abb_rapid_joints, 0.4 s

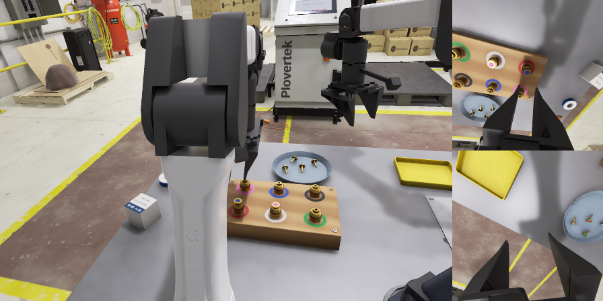R joints 2 29 70 85 91 0, 400 -294 119, -6 -2 -100, -4 100 -2, 75. L joints 36 19 81 77 94 1, 331 117 123, 8 2 -100, 57 82 7, 28. Camera -110 317 467, 80 -33 -50, -42 -90 -8
T_ROB_R: MoveAbsJ [1.7,28.8,69.6,85.0,91.1,-0.3], vmax, fine, tool0;
T_ROB_R: g_MoveTo 75.0;
T_ROB_L: MoveAbsJ [36.0,19.0,81.5,76.6,93.9,0.6], vmax, fine, tool0;
T_ROB_L: g_MoveTo 28.5;

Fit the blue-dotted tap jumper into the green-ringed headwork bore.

T_ROB_L: MoveAbsJ [35.9,18.8,83.0,75.6,93.6,0.6], vmax, fine, tool0;
